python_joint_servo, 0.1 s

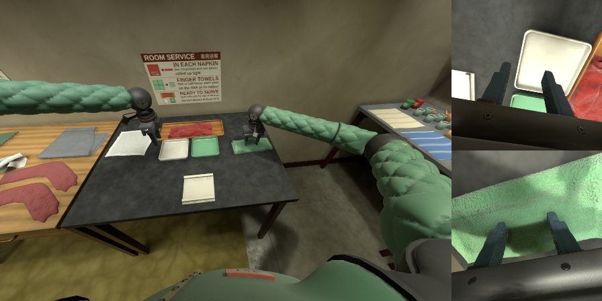R joints 64 47 -75 102 71 -88 52, 770 -241 823, 0 0 -100, 0 100 0, 55. L joints 107 51 -119 113 94 -71 -31, 716 251 952, 0 0 -100, 100 -1 0, 43. Torso joints 681. Base. Head -7 46. Camera 144 -10 1441, 68 -8 -72, -12 -99 0
right.servo_j([1.110, 0.823, -1.315, 1.772, 1.246, -1.535, 0.912])
right.gripper.move(0.055)
left.servo_j([1.869, 0.882, -2.075, 1.971, 1.634, -1.240, -0.548])
left.gripper.move(0.043)
torso.move(0.681)
base.move(0.000, 0.000, 0.000)
head.move(-0.122, 0.800)

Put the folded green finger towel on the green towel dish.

right.servo_j([1.107, 0.822, -1.316, 1.771, 1.243, -1.533, 0.912])
head.move(-0.123, 0.800)
